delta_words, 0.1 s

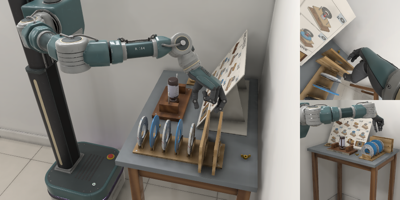R 157 570 785, -9 97 -25, 95 1 -31, 49, tips 15 14 124, 24 79 126, 6 79 125, -10 40 66, -22 39 59. Base. Camera 1540, -3 56 83, 100 5 0

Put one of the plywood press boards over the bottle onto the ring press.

R down 13 near 3 close 8t500504500i500496500m500496500r500499500l500500500 B500500500
